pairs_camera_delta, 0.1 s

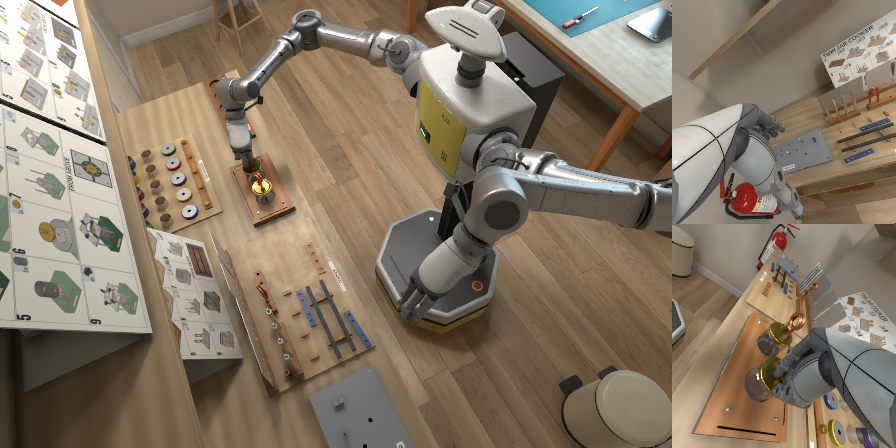R -298 -220 1464, -2 53 85, 17 84 -52, 7, tips 16 38 134, 26 61 136, 6 61 135, -11 47 61. L 174 126 815, 8 51 86, 77 -57 27, 104, tips 9 10 133, 25 -112 135, 6 -113 136, -11 -113 131. Base. Camera 2061, -8 -51 -85

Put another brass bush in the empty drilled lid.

R: position x=+2 y=+0 z=+0 grip=-7 thumb thumb_x=-3 thumb_y=+7 thumb_z=-2 index index_x=-2 index_y=-6 index_z=-3 middle middle_x=+0 middle_y=-1 middle_z=+0 ring ring_x=+0 ring_y=-1 ring_z=+0 | L: position x=+0 y=+0 z=+0 grip=-1 thumb thumb_x=+0 thumb_y=-1 thumb_z=+1 index index_x=+0 index_y=+0 index_z=+0 middle middle_x=+1 middle_y=+1 middle_z=-1 ring ring_x=+0 ring_y=+0 ring_z=+0 | base forward=+0 left=+0 turn_left=+0.0
